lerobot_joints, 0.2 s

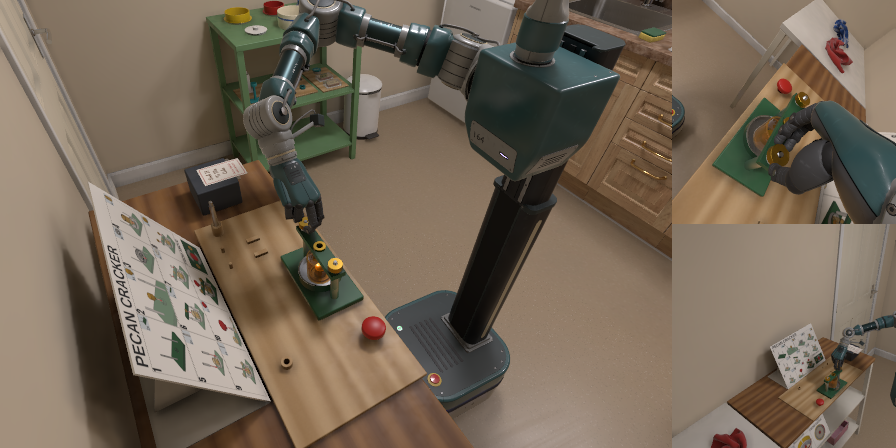R joints 106 43 -117 97 -46 52 115, 500 -63 138, 1 0 -100, -15 99 0, 23, tips 15 27 124, 24 65 125, 6 64 125, -10 43 56, -22 42 51. Torso joints 720. Base. Camera 729 527 746, -32 -64 -70, -90 44 2
{"j1.pos": 106.0, "j2.pos": 43.1, "j3.pos": -116.5, "j4.pos": 97.5, "j5.pos": -46.2, "j6.pos": 52.0, "j7.pos": 115.3, "grip.pos": 24, "thumb_x.pos": 15.0, "thumb_y.pos": 27.1, "thumb_z.pos": 124.2, "index_x.pos": 23.7, "index_y.pos": 64.9, "index_z.pos": 125.0, "middle_x.pos": 6.0, "middle_y.pos": 64.5, "middle_z.pos": 124.7, "ring_x.pos": -10.4, "ring_y.pos": 42.6, "ring_z.pos": 55.9, "little_x.pos": -22.1, "little_y.pos": 42.0, "little_z.pos": 50.7, "t1.pos": 719.8, "forward.pos": 0.0, "left.pos": 0.0, "turn_left.pos": 0.0}

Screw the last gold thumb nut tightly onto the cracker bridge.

{"j1.pos": 114.8, "j2.pos": 45.0, "j3.pos": -127.1, "j4.pos": 107.4, "j5.pos": -56.4, "j6.pos": 33.8, "j7.pos": 143.6, "grip.pos": 8, "thumb_x.pos": 15.2, "thumb_y.pos": 37.9, "thumb_z.pos": 121.6, "index_x.pos": 22.9, "index_y.pos": 60.7, "index_z.pos": 123.9, "middle_x.pos": 5.9, "middle_y.pos": 58.0, "middle_z.pos": 122.1, "ring_x.pos": -10.6, "ring_y.pos": 42.8, "ring_z.pos": 55.7, "little_x.pos": -21.5, "little_y.pos": 41.6, "little_z.pos": 51.1, "t1.pos": 719.8, "forward.pos": 0.1, "left.pos": 0.0, "turn_left.pos": 0.0}
